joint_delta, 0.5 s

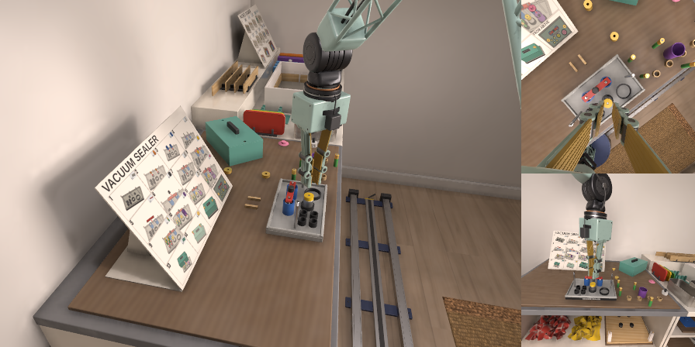R joints 57 29 107 0 44 -11, 417 -598 138, 0 0 -100, -71 -70 0, 22. Torso joints 69. Base. Camera 387 226 674, 17 -82 -55, -97 -22 2

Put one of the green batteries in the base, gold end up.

R542537362501604789508 B500500500
